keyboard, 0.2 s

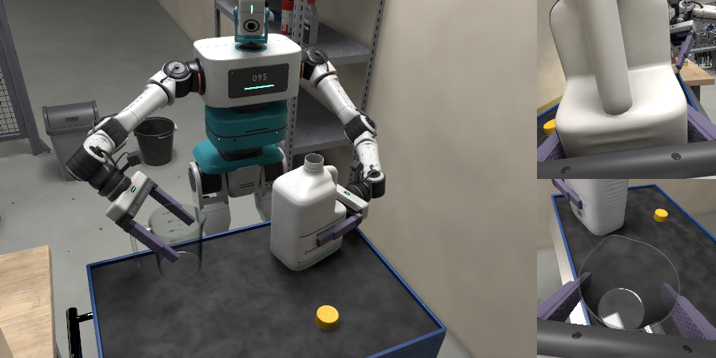R -170 696 780, 74 67 -10, -13 0 -99, 115. L 113 709 846, -78 7 -63, -63 1 78, 117. Camera 791, 2 56 83, 100 -4 0

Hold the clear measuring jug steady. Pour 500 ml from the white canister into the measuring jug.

R> x10 L> a6 r15 s8 q2 l6 x10
